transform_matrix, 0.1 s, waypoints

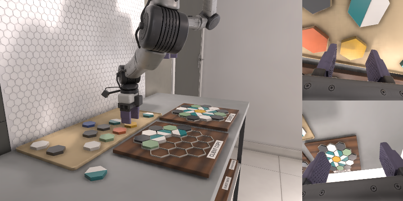R 230 -230 266, 0 0 -100, 0 -100 0, 94. L 219 179 39, 0 0 -100, 9 -100 0, 57. Base. Camera -243 872 309, 46 -86 -23, -88 -47 0
right matrix: 1.000 0.000 0.000 0.230 0.000 -1.000 0.000 -0.230 0.000 0.000 -1.000 0.266; gripper: 0.094
left matrix: 0.996 0.088 -0.004 0.219 0.088 -0.996 -0.002 0.179 -0.004 0.002 -1.000 0.039; gripper: 0.057
base: 0.000 0.000 0.000

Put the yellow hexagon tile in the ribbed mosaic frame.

right matrix: 1.000 0.000 0.000 0.230 0.000 -1.000 -0.001 -0.230 0.000 0.001 -1.000 0.265
left matrix: 0.997 0.081 0.001 0.218 0.081 -0.997 0.001 0.179 0.001 0.000 -1.000 0.026
base: 0.000 0.000 0.001
